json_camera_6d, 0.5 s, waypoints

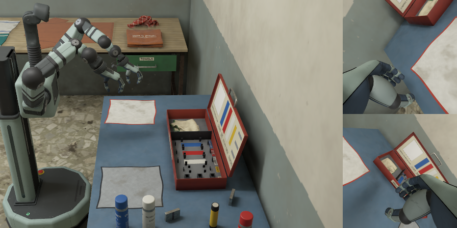R -264 -112 1847, -3 85 52, 99 -4 12, 36, tips 13 16 104, 17 65 105, 3 65 105, -11 66 102. L -211 -181 2256, -2 86 52, -100 0 -2, 35, tips 13 -16 104, 17 -63 105, 4 -65 105, -10 -66 102. Base. Camera 1132, 3 -86 -52
{"right": {"position": [-0.264, -0.112, 1.847], "rotation": [-0.121, -0.524, 0.843, 0.992, -0.038, 0.119], "gripper": 0.036, "thumb": [0.013, 0.016, 0.104], "index": [0.017, 0.065, 0.105], "middle": [0.003, 0.065, 0.105], "ring": [-0.011, 0.066, 0.102]}, "left": {"position": [-0.211, -0.181, 2.256], "rotation": [0.018, 0.516, -0.856, -1.000, -0.004, -0.023], "gripper": 0.035, "thumb": [0.013, -0.016, 0.104], "index": [0.017, -0.063, 0.105], "middle": [0.004, -0.065, 0.105], "ring": [-0.010, -0.066, 0.102]}, "base": [0.000, 0.000, 0.000]}

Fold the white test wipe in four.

{"right": {"position": [-0.313, -0.050, 2.024], "rotation": [-0.178, -0.519, 0.836, 0.984, -0.069, 0.167], "gripper": 0.038, "thumb": [0.013, 0.013, 0.104], "index": [0.017, 0.065, 0.105], "middle": [0.003, 0.065, 0.105], "ring": [-0.011, 0.065, 0.102]}, "left": {"position": [-0.305, -0.150, 2.254], "rotation": [-0.097, 0.511, -0.854, -0.995, -0.061, 0.076], "gripper": 0.039, "thumb": [0.013, -0.013, 0.104], "index": [0.017, -0.065, 0.105], "middle": [0.004, -0.065, 0.105], "ring": [-0.010, -0.066, 0.102]}, "base": [0.000, 0.000, 0.000]}
